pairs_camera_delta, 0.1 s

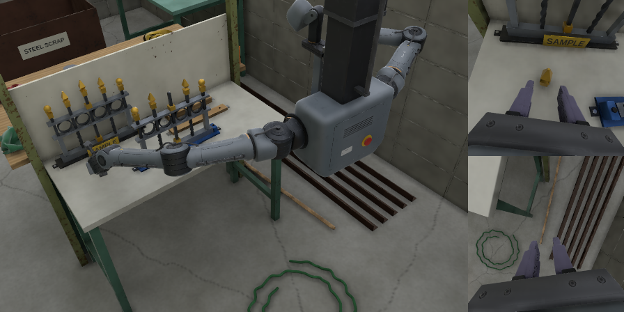R 426 -362 2082, -18 66 73, 42 -62 67, 27. L -557 43 1784, -30 8 95, 89 -33 31, 45. Base. Camera 1260, -5 -75 -66

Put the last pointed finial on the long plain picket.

R: position x=+0 y=+0 z=+0 | L: position x=-7 y=+1 z=+21 rotation rx=+0.0 ry=-0.1 rz=+0.1 | base forward=+0 left=+0 turn_left=+0.0
